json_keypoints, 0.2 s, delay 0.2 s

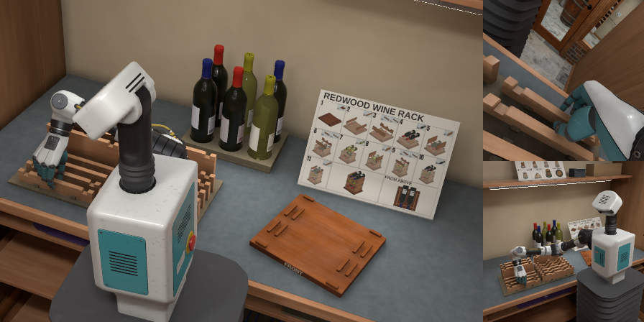R 407 -410 46, 0 5 -100, 9 99 5, 11, tips 15 28 124, 15 65 125, 6 43 75, -10 40 66, -21 39 60. Base. Camera -323 877 1262, 12 -78 -61, -97 -23 10
{"arm": {"points": [406.8, -415.8, 166.0, 405.9, -425.1, 45.3, 408.8, -394.4, 46.9], "thumb": [15.4, 28.3, 124.4], "index": [15.3, 65.1, 125.2], "middle": [6.1, 43.4, 74.6], "ring": [-10.1, 39.7, 65.9], "little": [-21.4, 39.1, 59.7]}, "base": [0.0, 0.0, 0.000]}

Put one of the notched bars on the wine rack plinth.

{"arm": {"points": [406.1, -415.4, 166.3, 405.5, -421.7, 45.8, 407.8, -397.2, 47.0], "thumb": [14.4, 33.3, 124.4], "index": [15.3, 61.1, 125.2], "middle": [6.0, 43.3, 74.5], "ring": [-10.1, 39.8, 65.5], "little": [-21.1, 39.8, 59.3]}, "base": [0.0, 0.1, 0.000]}
